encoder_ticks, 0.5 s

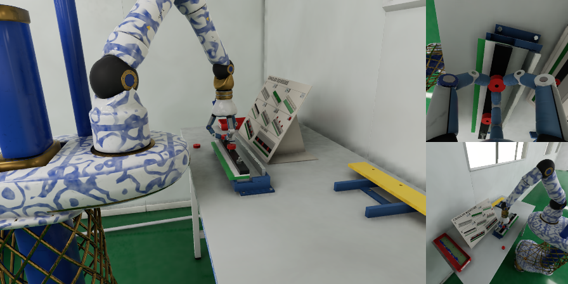R joints -47 37 -8 113 8 31 52, 386 275 75, 0 -1 -100, 94 -33 0, 23, tips 0 -21 132, 17 10 132, -16 8 132. Torso joints 575. Base. Camera 165 -772 406, 16 94 -30, 98 -18 -4
1518,2465,1960,3329,2142,2405,2645,23,0,-21,132,17,10,132,-16,8,132,575,0,0,2048

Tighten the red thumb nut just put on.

1361,2492,1767,3330,2352,2437,3244,9,0,-14,128,6,4,126,-7,4,126,575,0,0,2048
